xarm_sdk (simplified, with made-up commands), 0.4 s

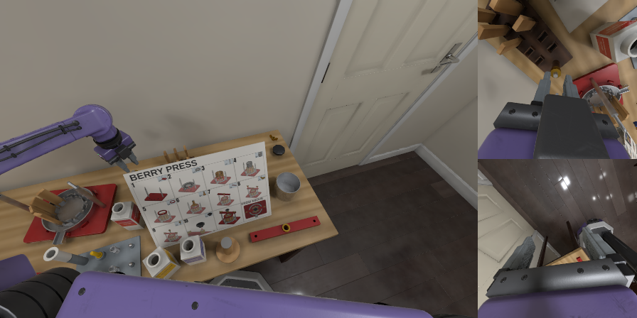R 450 -669 354, 0 0 -100, -100 6 0, 94. L 459 425 165, -1 1 -100, -89 45 1, 28. Base. Head 6 54. Camera 122 7 722, 58 6 -81, 10 -100 0
right.set_servo_cartesian([450.0, -669.5, 353.8, 179.9, 0.2, -93.3])
right.set_gripper_position(850)
left.set_servo_cartesian([458.6, 424.7, 164.5, 179.2, 0.5, -116.7])
left.set_gripper_position(252)
base.move(0.0, 0.0, 0.0)
head.move(5.6, 54.3)

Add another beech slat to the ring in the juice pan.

right.set_servo_cartesian([450.2, -669.7, 353.5, 179.9, 0.2, -93.3])
left.set_servo_cartesian([497.7, 322.5, 140.2, 180.1, -0.2, -152.8])
